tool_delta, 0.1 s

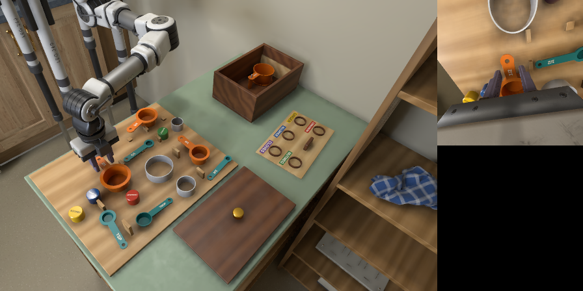R -287 714 530, 0 100 0, 67 0 74, 37. Base. Camera 770, 5 76 65, 100 -7 0

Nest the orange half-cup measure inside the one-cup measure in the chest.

R500500500500500500483
